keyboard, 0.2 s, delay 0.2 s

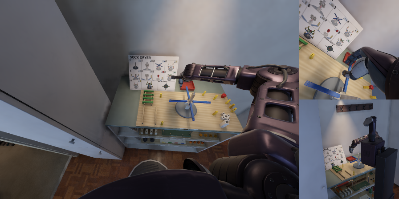R 207 479 485, 4 100 0, 17 -1 98, 21, tips 13 22 104, 20 56 105, 6 56 105, -8 34 56, -18 32 50. Base. Camera 710, 0 80 60, 100 0 0

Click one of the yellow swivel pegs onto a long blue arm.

> a35 f26 w19 e1 j1
